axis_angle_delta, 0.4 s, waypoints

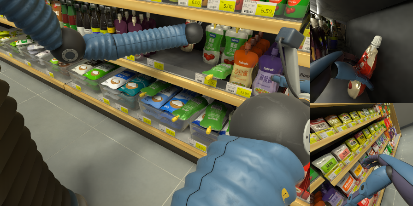R 798 -17 657, 45 86 -26, 89 -46 0, 116, tips 15 -27 139, 23 111 142, 6 111 142, -11 111 137. L 790 766 479, 56 63 -54, 69 -71 -12, 46, tips 14 -8 144, 23 -69 142, 6 -69 142, -11 -76 138. Camera 468 -317 866, 10 81 -58, 99 -13 -2

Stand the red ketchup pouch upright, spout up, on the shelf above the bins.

right position: 0.0 0.0 0.0; rotation: 0.44 -0.90 0.05 0.1
left position: -1.1 0.1 0.7; rotation: 0.42 -0.79 -0.45 8.4; gripper: 2.9; thumb: 0.1 -1.0 0.1; index: -0.1 0.8 -0.2; middle: 0.0 0.5 -0.1; ring: 0.0 0.2 0.0
